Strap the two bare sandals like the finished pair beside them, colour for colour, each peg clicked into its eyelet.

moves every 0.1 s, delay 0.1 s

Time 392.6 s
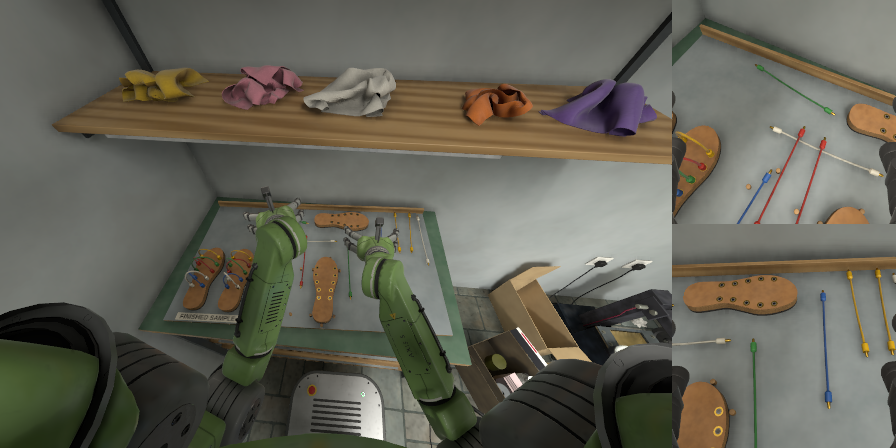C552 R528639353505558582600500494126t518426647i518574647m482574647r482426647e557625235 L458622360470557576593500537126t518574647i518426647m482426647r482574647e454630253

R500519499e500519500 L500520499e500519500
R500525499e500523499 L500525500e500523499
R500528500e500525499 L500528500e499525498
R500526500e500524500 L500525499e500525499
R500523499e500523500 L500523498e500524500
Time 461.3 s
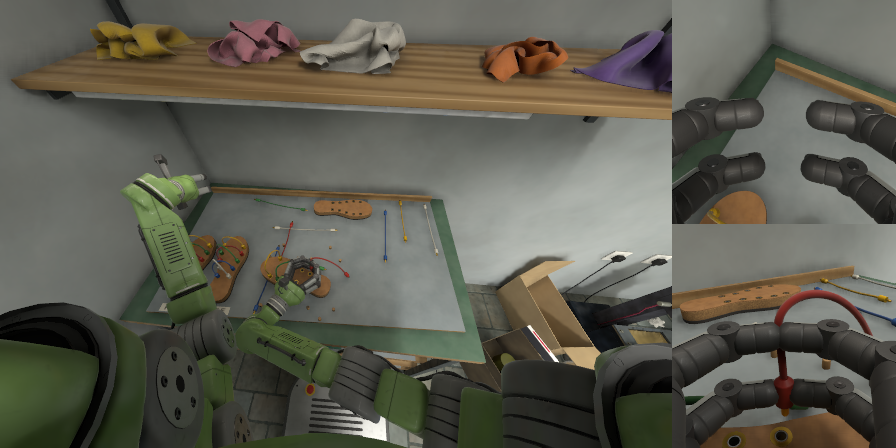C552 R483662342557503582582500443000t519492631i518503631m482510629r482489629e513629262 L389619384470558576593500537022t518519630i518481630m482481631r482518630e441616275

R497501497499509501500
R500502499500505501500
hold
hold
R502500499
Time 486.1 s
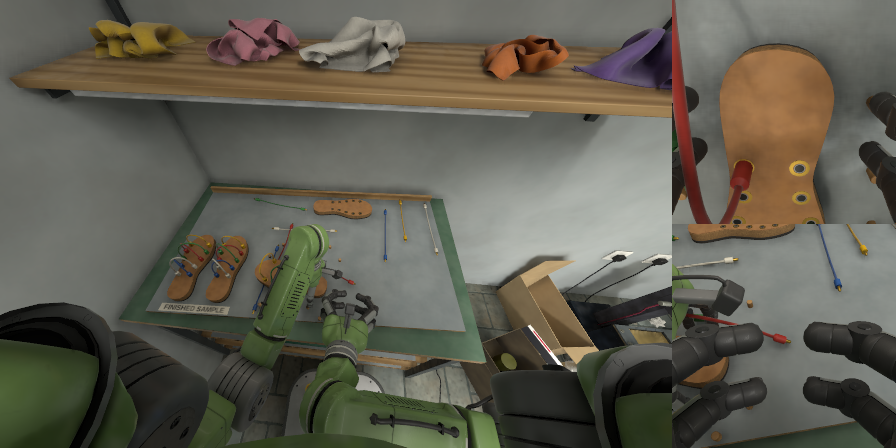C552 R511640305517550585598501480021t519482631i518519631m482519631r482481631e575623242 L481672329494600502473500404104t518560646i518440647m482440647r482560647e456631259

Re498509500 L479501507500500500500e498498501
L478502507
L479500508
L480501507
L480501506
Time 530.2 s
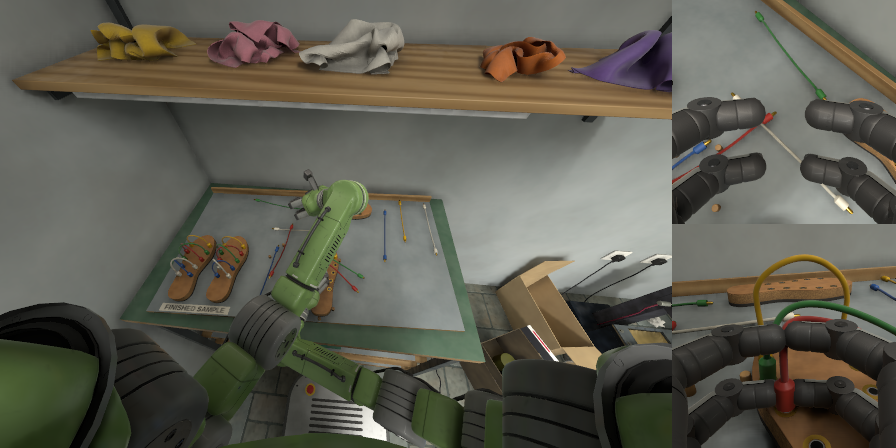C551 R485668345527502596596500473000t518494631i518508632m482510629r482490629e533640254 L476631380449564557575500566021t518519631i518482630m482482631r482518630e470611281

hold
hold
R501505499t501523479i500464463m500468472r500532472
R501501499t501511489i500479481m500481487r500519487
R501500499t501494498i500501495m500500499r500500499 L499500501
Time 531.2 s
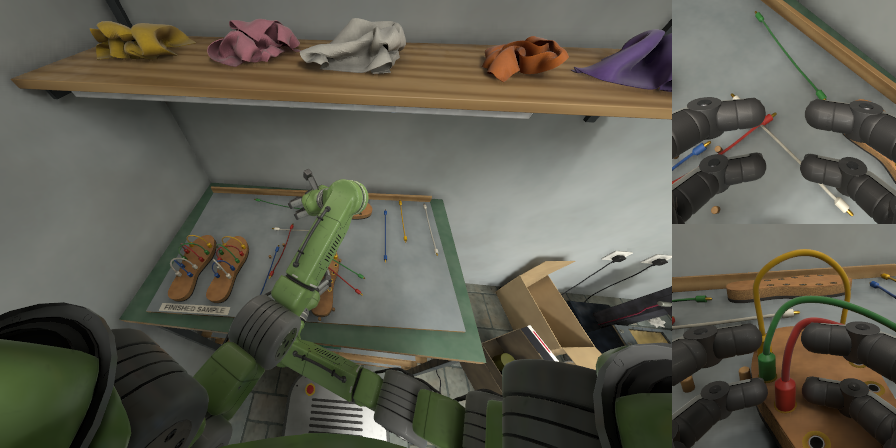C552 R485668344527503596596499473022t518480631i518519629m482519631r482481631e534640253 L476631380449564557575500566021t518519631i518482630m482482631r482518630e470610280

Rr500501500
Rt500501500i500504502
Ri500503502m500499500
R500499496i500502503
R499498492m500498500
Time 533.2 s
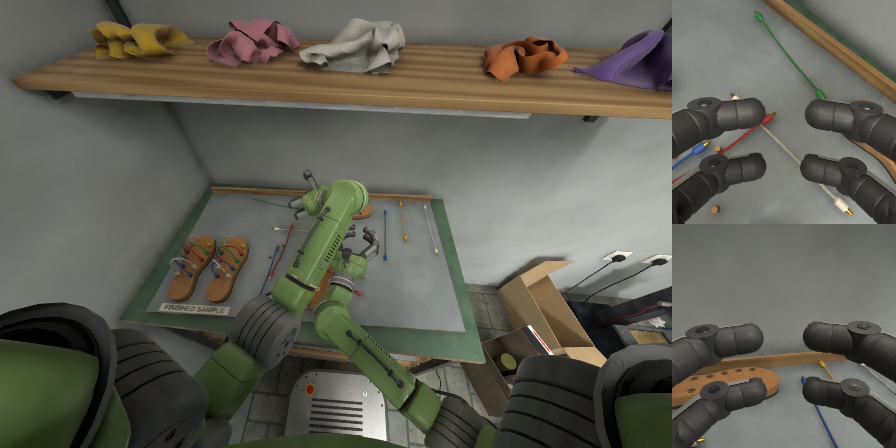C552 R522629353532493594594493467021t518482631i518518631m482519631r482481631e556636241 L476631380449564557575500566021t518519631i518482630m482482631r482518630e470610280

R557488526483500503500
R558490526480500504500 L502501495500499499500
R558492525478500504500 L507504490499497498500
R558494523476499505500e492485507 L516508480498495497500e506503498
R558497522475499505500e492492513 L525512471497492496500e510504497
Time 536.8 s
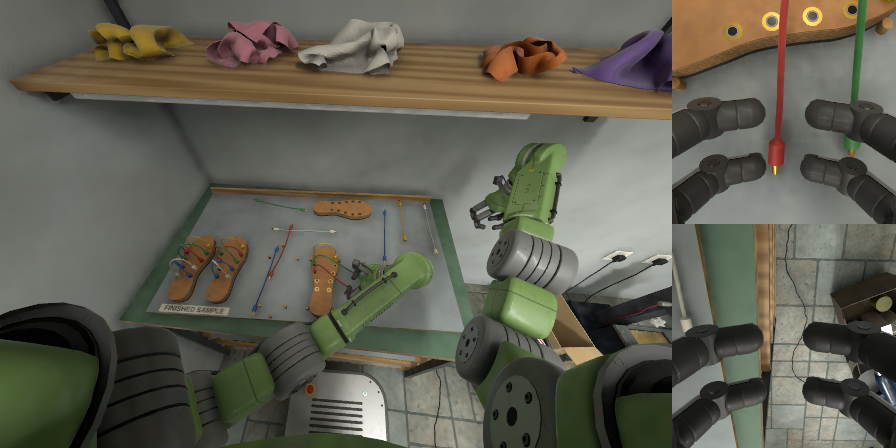C552 R624646369500600501600500494021t518482631i518518631m482519631r482481631e585589302 L516672326455587521543500590021t518519631i518482630m482482631r482518630e481620270

L494515500499503497500
L495510501499501499500
L496506500
L498502500
hold
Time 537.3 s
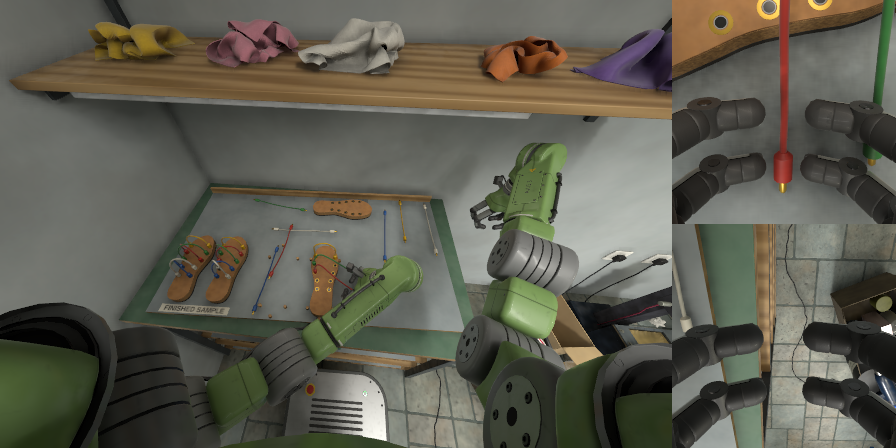C552 R624646369500600501600500494021t518482631i518518631m482519631r482481631e585589302 L514677326459589521546501589021t518519631i518482630m482482631r482518630e477624268

hold
Lt500496500i500503500m500503500r500497500
Lt500494500i500505500m500505500r500495500
hold
Lt500496500i500505500m500505500r500495500
Lt500497500i500505500m500505500r500495500
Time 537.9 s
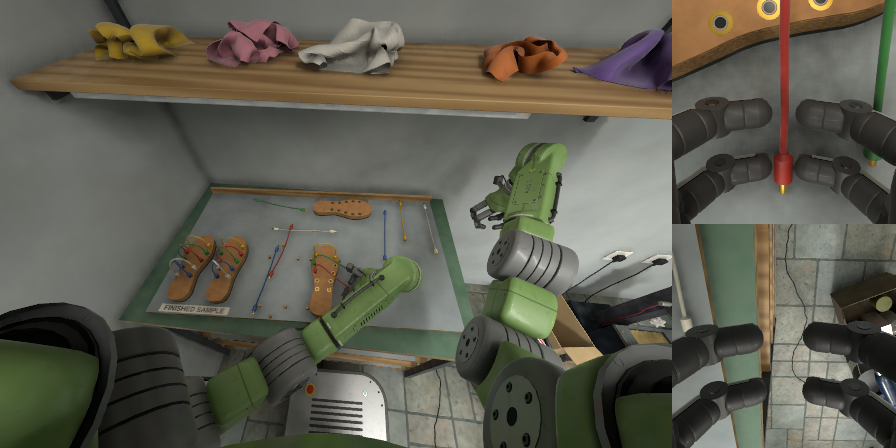C552 R624646369500600501600500494021t518482631i518518631m482519631r482481631e585589302 L514678326459589521546501589011t518513631i518486630m482486631r482514630e477624268

Lt500497500i500505500m500505500r500495500
Lt500497500i500505500m500500499r500500499
Lt500496500i500505500m500500499r500501499
Lt500496500i500505500
Lt500496500
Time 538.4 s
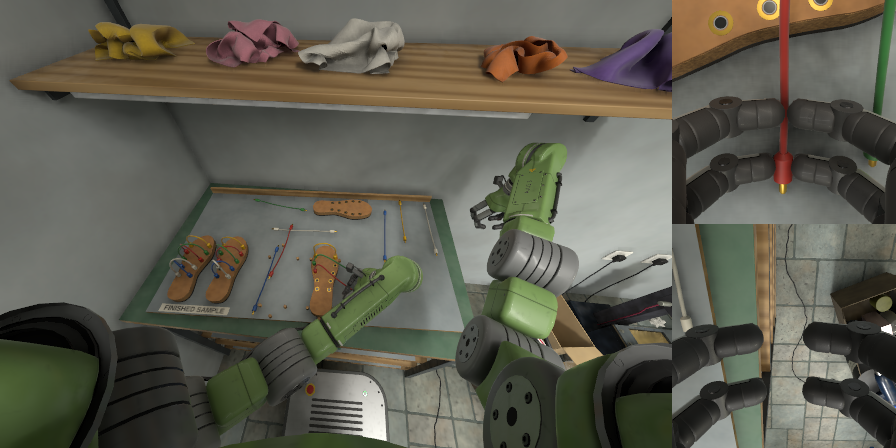C552 R624646369500600501600500494021t518482631i518518631m482519631r482481631e585589302 L514677326459589521546501589000t518508631i518493631m482488631r482513630e477624268

Lt500499498i500504498m500504498r500496498
Lt500496496i500508495m500509496r500491496
Lt500499498i500504498m500504499r500496499
Lt500493496i500510494m500511495r500489495
Lt500493496i500511493m500512494r500488494
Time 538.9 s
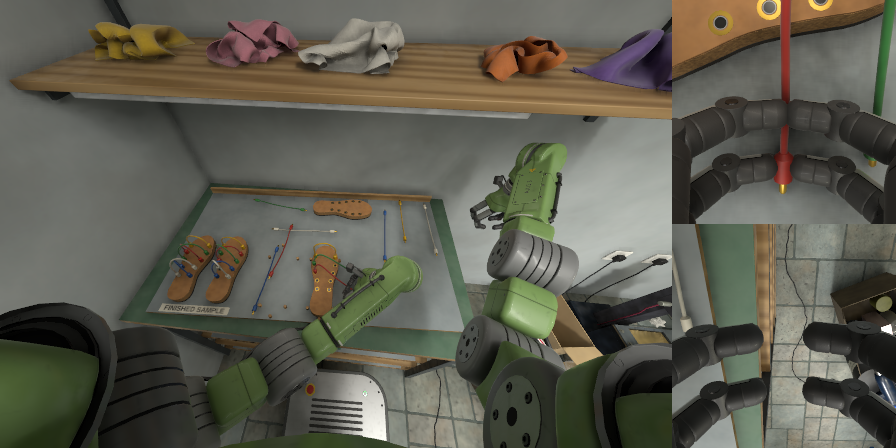C552 R624646369500600501600500494021t518482631i518518631m482519631r482481631e585589302 L514677326459589521546501589000t518507630i518495630m482489630r482512630e477624268

L498499500501500500500m500512493r500488493
L498493501504502503500t500492495i500512492m500513492r500487492
L497486503507504506500t500497498i500506496m500508496r500492496
L495478506512507511500t500500499i500501499m500503499r500497499
L492473510516509515500
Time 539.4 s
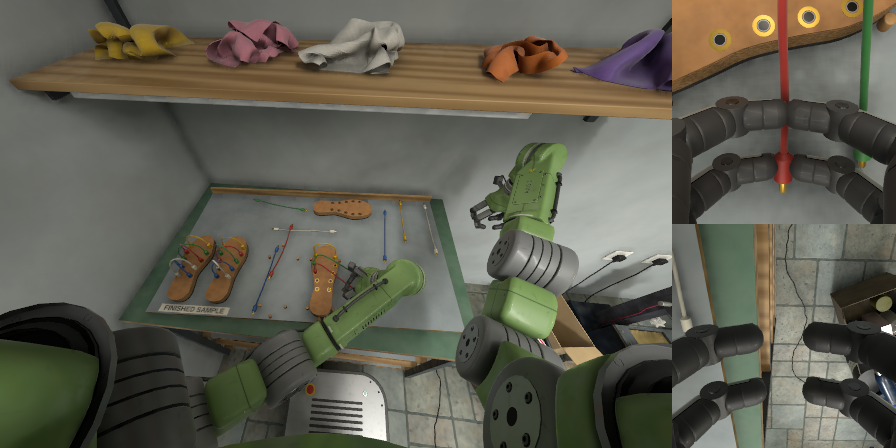C552 R624646369500600501600500494021t518482631i518518631m482519631r482481631e585589302 L513674327455584529550497587000t518507630i518495630m482489631r482512630e477623267

L490473511519512518500t500500499m500503498
L489477512520513519500t500495497i500508495m500510494r500490495
L488483514520514520500t500489493i500516488m500518488r500482488
L487488515521515521500t500489493i500516488m500518488
L486494515521517522500t500489493i500516488m500519487r500481487
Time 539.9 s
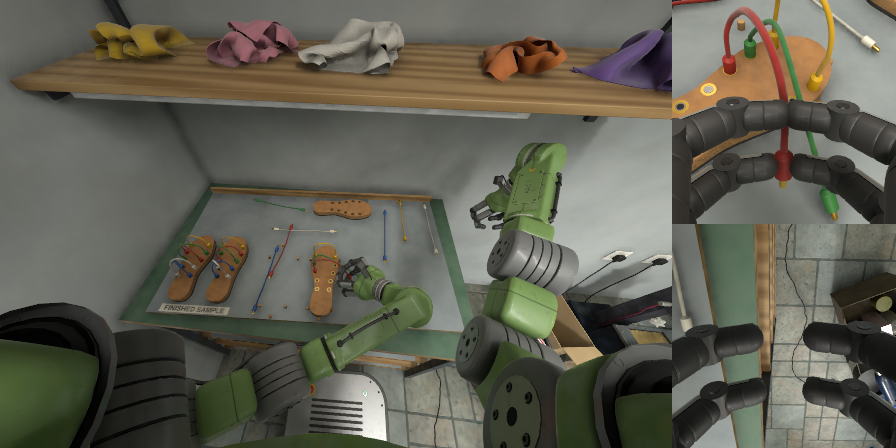C552 R624646369500600501600500494021t518482631i518518631m482519631r482481631e585589302 L508661335443551564570490571000t518506629i518496629m482489631r482512631e475623262

L485499515521517522500t500489493i500517488m500520487r500480487
L486503515519516519500t500488492i500518487m500520486r500480486
L488505515516514516500i500519486m500521485r500479485
L489506515511510511500t500487492m500522485r500478485
L490507515506505507500t500487491i500520485m500522484r500477484
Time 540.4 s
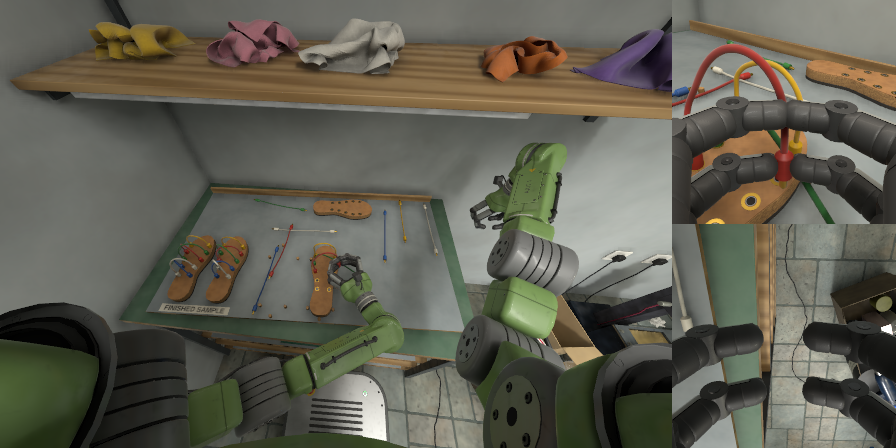C552 R624646369500600501600500494021t518482631i518518631m482519631r482481631e585589302 L502660344453508588588498547000t518506629i518496629m482489631r482512631e466631257

L493506511t500486490i500521484m500523483r500477483
L495505506501501501500i500522484m500524483r500476483
L497503502i500522483m500524482r500475482
Lt500485489i500523482m500525481r500475481
Li500524481m500526480r500474480
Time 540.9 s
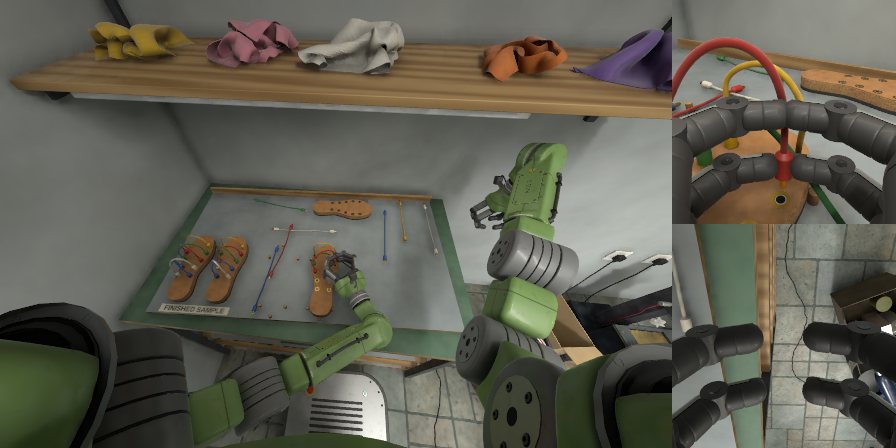C552 R624646369500600501600500494021t518482631i518518631m482519631r482481631e585589302 L500663349456503590590500544000t518506629i518496629m482489631r482512631e464633257

Lt500484488r500473480
L499499500i500525480m500527479r500473479
Lt500483487i500525479m500527478r500472478
L499501498i500526479m500528478
L499503497i500526478m500529477r500471477
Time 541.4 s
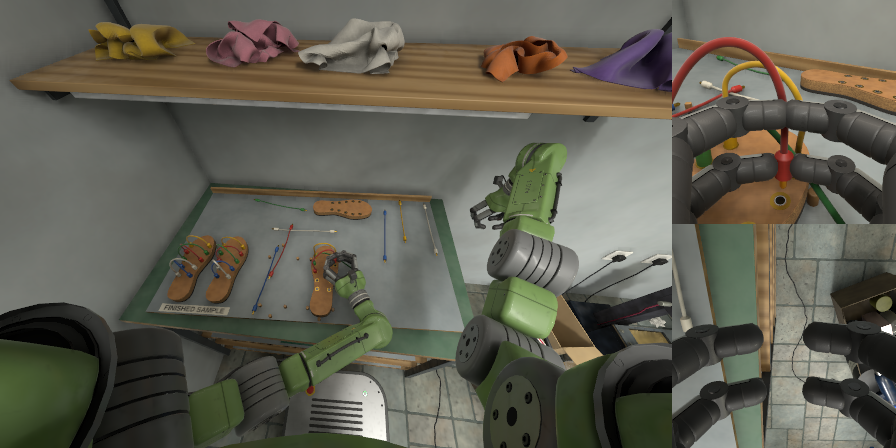C552 R624646369500600501600500494021t518482631i518518631m482519631r482481631e585589302 L500663349456503590590500544000t518505629i518496629m482489631r482512631e464633257

L499505497499500500500t500482486i500527477m500529476r500471476
L499507497t500482485i500527476m500530475r500470475
L499509498t500481485i500528475m500530474r500469474
L499512498500499500500m500531474
L498514499t500481484i500529474m500531473r500468473
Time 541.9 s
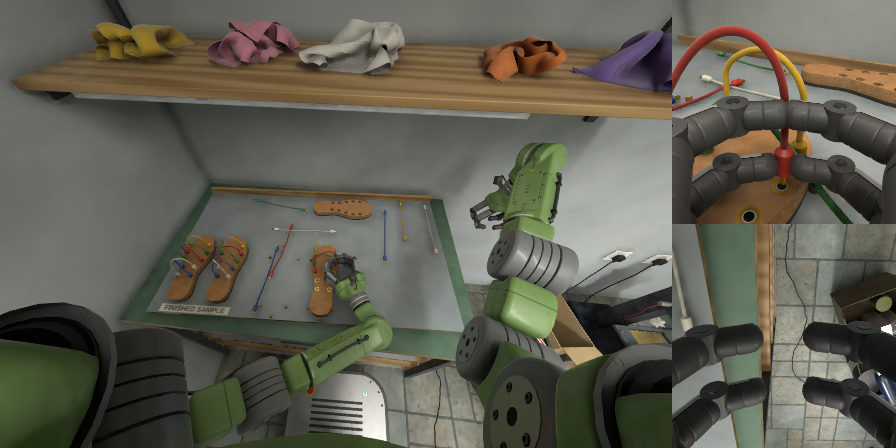C552 R624646369500600501600500494021t518482631i518518631m482519631r482481631e585589302 L500666348456504590590500544000t518505629i518496629m482489631r482512631e465634258

L498513500t500480483i500529473m500532472r500468472
R499499500 L497511500499500500500i500530472m500533471
L497508499i500530471m500533470r500467471
L497508499t500479482i500531470m500534469r500467470
Lm500534468r500467469
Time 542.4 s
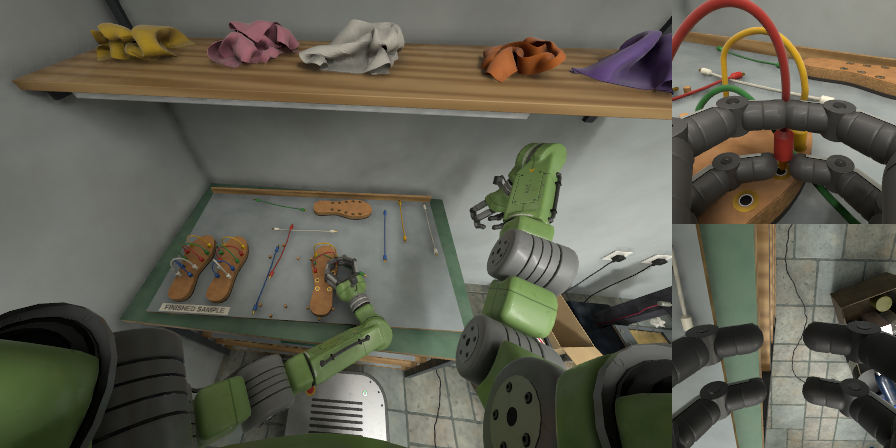C552 R624646369500600501600500494021t518482631i518518631m482519631r482481631e585589303 L501668349456503590590500544000t519505629i518496629m482489631r482511631e467635259

Lt500478481i500532469r500466468
Li500532468m500535466
Lm500535467
L497506499t500485487i500524479m500528477r500473478
L497504499t500501497i500504494m500510492r500491492
L497502499t500512502i500488501m500495499r500505499
L497500499t500513503i500486502m500492500r500508500
Lt500512503i500487503m500491501r500509501
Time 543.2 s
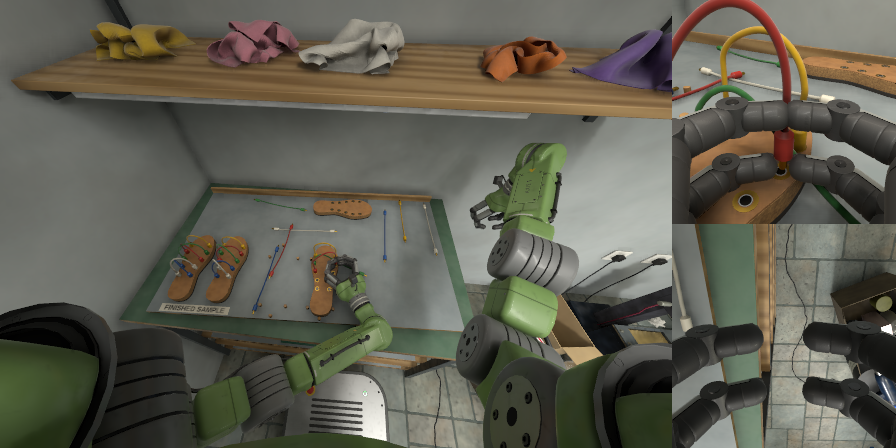C552 R624646369500600501600500494021t518482631i518518631m482519631r482481631e585589302 L500668349455504589590501545000t519508628i518495628m482489630r482511630e466635259

L498498498t500505501m500491501r500509502
Lt500501499r500506501
Lm500497500
L500499498m500501500
L501499496m500503500r500501500
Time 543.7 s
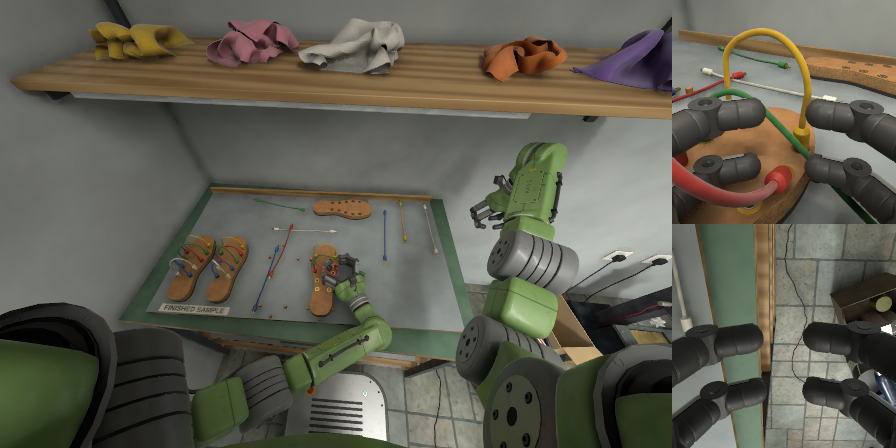C552 R624646369500600501600500494021t518482631i518518631m482519631r482481631e585589302 L500668348455504589589501545021t519519631i518482631m482478631r482521631e466634258

L504498491
L506496487r500499500
L505496487r500498500
L503497490r500497500
L501498494
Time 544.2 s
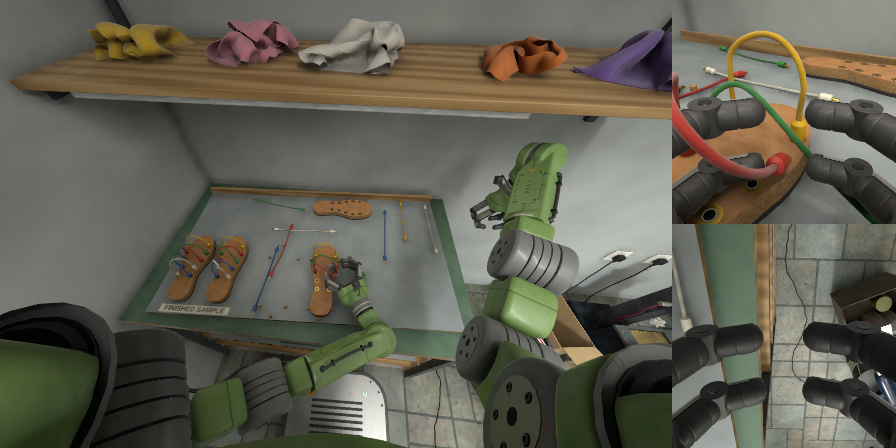C552 R624646369500600501600500494021t518482631i518518631m482519631r482481631e585589302 L502667344455504589590501545021t519518630i518482631m482481631r482521631e466634257

L500499498
hold
hold
hold
hold
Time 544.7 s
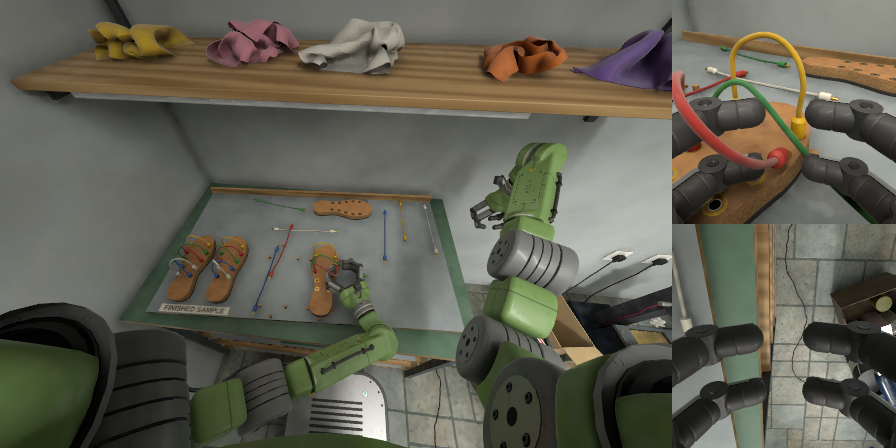C552 R624646369500600501600500494021t518482631i518518631m482519631r482481631e585589302 L503667342455504589589501545021t519518630i518482631m482481631r482519631e466634257

L500499497
L501499496
L502498494
L502497492
L503496491
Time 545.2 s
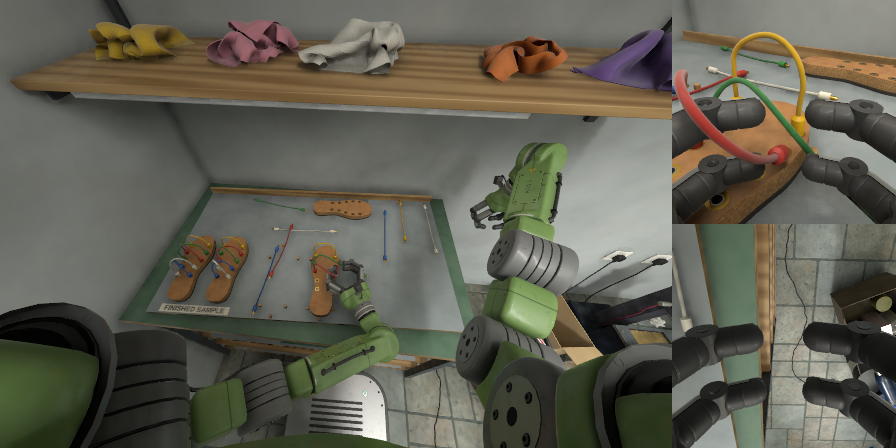C552 R624646369500600501600500494021t518482631i518518631m482519631r482481631e585589302 L503666341455504589589501545021t519518630i518482631m482481631r482519631e466634257

L503493490
L504486490
L504478489
L505470488
L505467487
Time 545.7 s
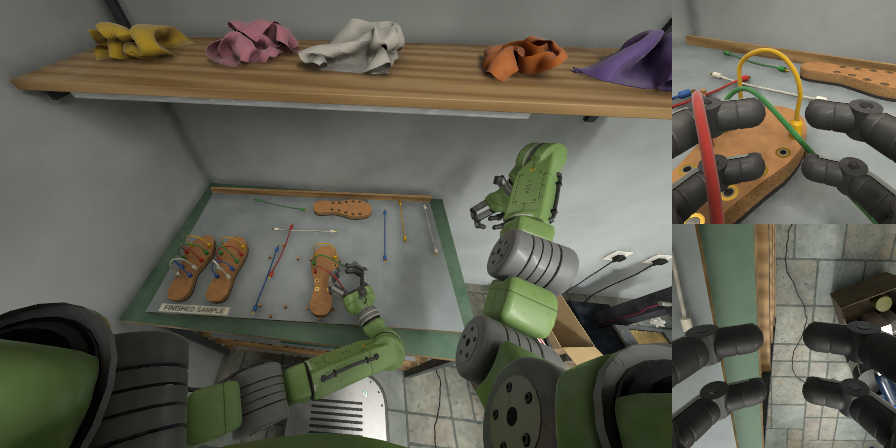C552 R624646369500600501600500494021t518482631i518518631m482519631r482481631e585589302 L506661337456504589590501544021t519518630i518482631m482481631r482519631e465632255

L504472489
L503481492
L501490496
Li500500499
L499499499
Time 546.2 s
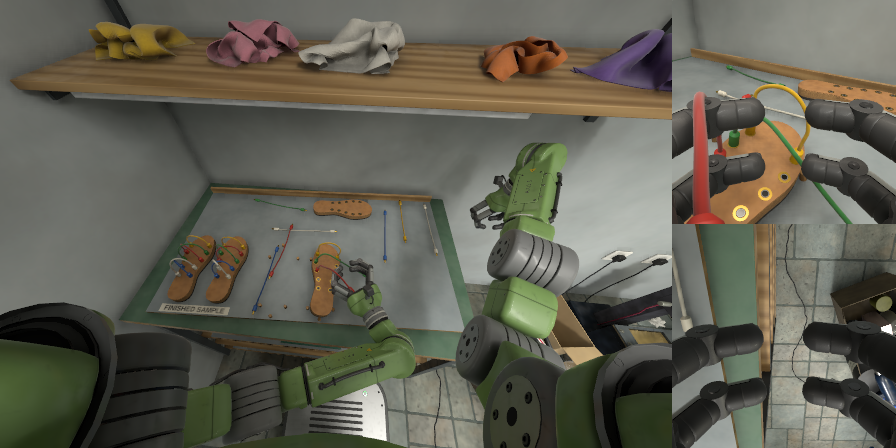C552 R624646369500600501600500494021t518482631i518518631m482519631r482481631e585589302 L508649332456504590590500544021t519518630i518482631m482481631r482519631e464630254

hold
hold
L502500505497497497500
L505500513494493493500
L510500521489488487500i500499500
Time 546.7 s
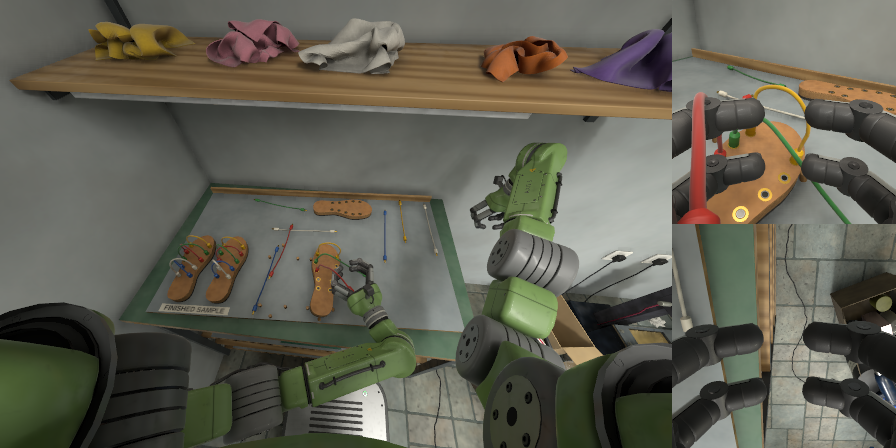C552 R624646369500600501600500494021t518482631i518518631m482519631r482481631e585589302 L508649333454506589589500546021t519518630i518482630m482481631r482519631e465629255

L514502526485483482500
L519503522482479478500
L521504514481477477500i500500501
L520506501480476477500
L517508489481476477500i500501500
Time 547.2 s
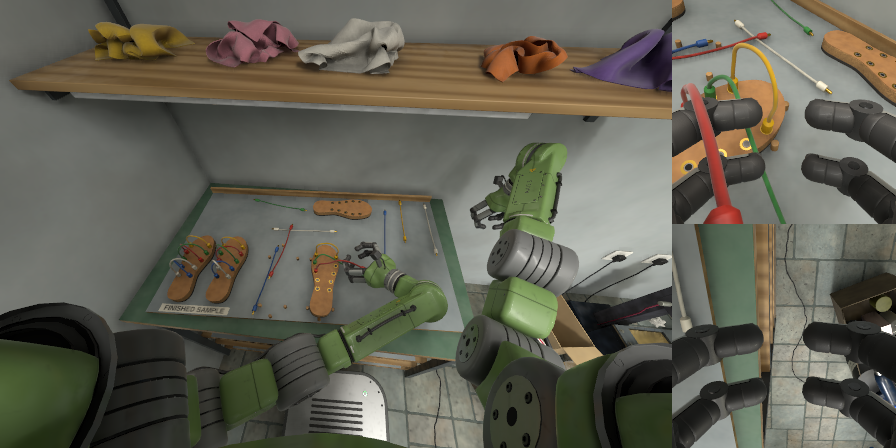C552 R624646369500600501600500494021t518482631i518518631m482519631r482481631e585589302 L515652343437543565568490572022t519518630i518480630m482481631r482519631e486621267

L511514478482476478500i500502500
L503519473483477480500
L494523476486483485500
L489524483491489491500
L489519492496494496500
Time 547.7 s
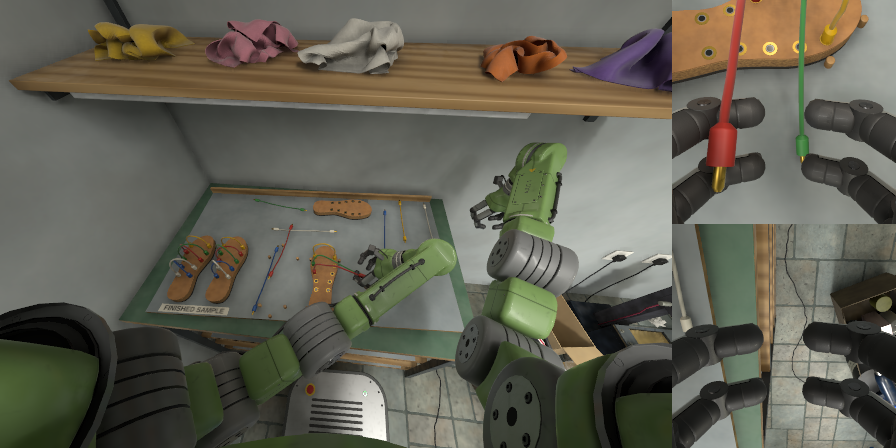C552 R624646369500600501600500494021t518482631i518518631m482519631r482481631e584589302 L520662333442579521532498595021t519518630i518482631m482481631r482519631e492613277

L492512497498497498500
L495505500
Le499482500
hold
hold
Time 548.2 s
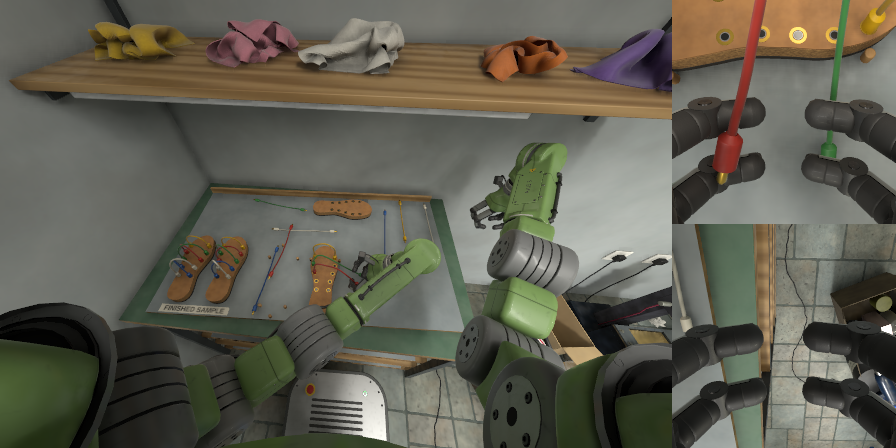C552 R624646369500600501600500494021t518482631i518518631m482519631r482481631e585589302 L517668331444582515526501596021t519518630i518482631m482481631r482519631e489616277

L500499506501503500500
L501499511501507500500e502502503
L502499506500512500500e497504497
L503498494500515499500e491507487
L501499476501514499500
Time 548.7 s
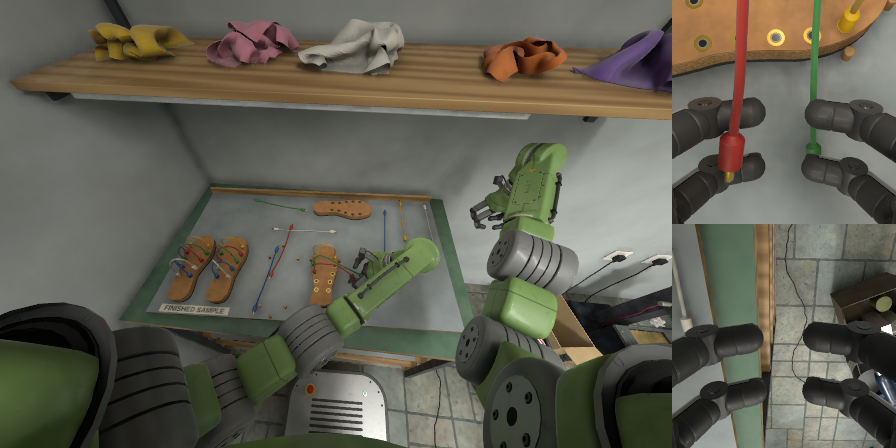C552 R624646369500600501600500494021t518482631i518518631m482519631r482481631e585589301 L518668334446582520535501594021t519518630i518482631m482481631r482519631e489617276

L499499463501511500500
L498499464500507500500
L498499474500504500500
L499500487i500500499
hold
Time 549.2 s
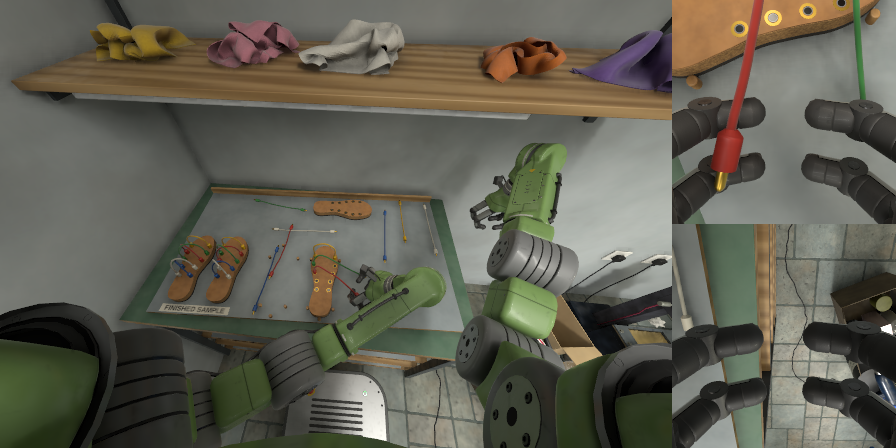C552 R624646369500600501600500494021t518482631i518518631m482519631r482481631e585589302 L518668321451582530551499586021t519518630i518482631m482481631r482519631e481620266

Li500499499
hold
Li500499500
L498499497
L498499494500502500500
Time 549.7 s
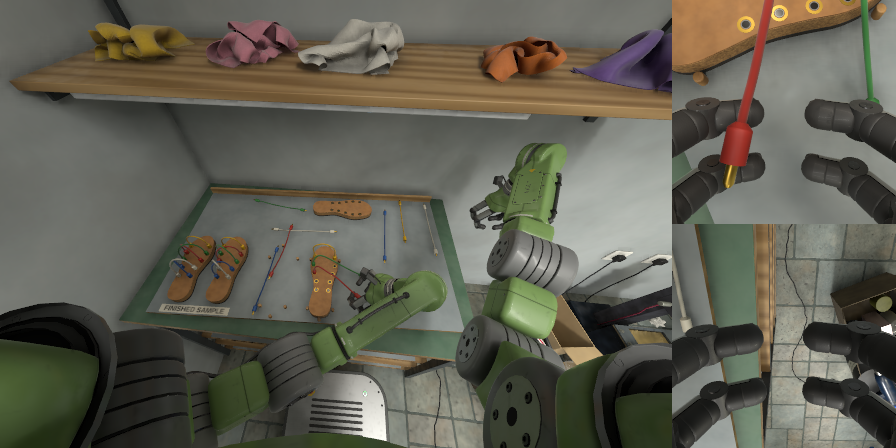C552 R624646369500600501600500494021t518482631i518518631m482519631r482481631e585589302 L518668320451582530551499586021t519518630i518481630m482481631r482519631e480620265

L498499490500505500500
L497500483500509500500
L496500478500512501500
L497500480499511501500
L498499486499507500500
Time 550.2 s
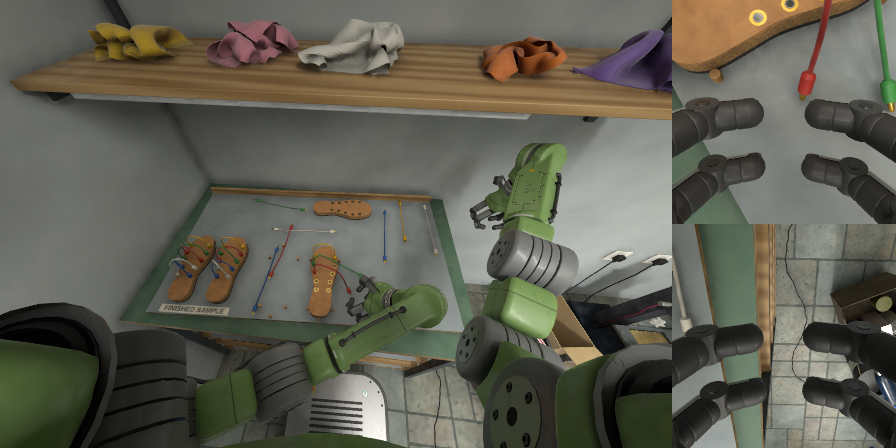C552 R624646369500600501600500494021t518482631i518518631m482519631r482481631e585589302 L517668314454582535561500579021t519518630i518481630m482481631r482519631e475622260

L498500492500503500500
L499500497
L499499500500500500500
L499499500
hold
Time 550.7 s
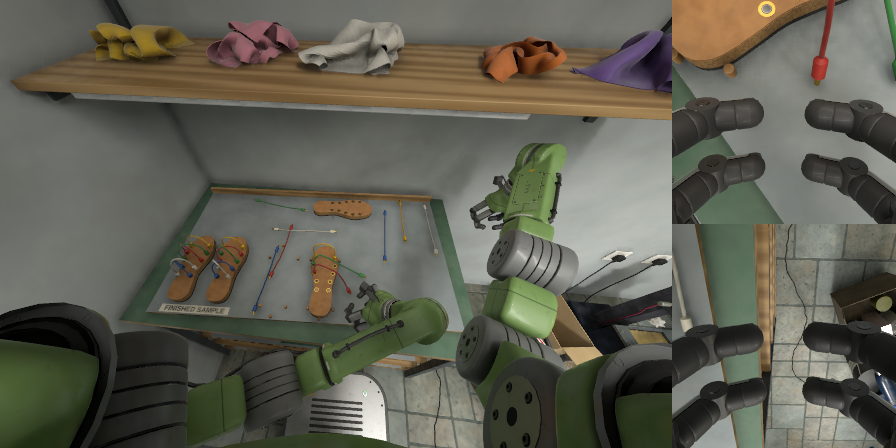C552 R624646369500600501600500494021t518482631i518518631m482519631r482481631e585589302 L517668310457582538566500575021t519518630i518481630m482481631r482519631e473622258

hold
L498500504502500503500
L496500511505501506500
L494500520509501509500
L492501526511501511500
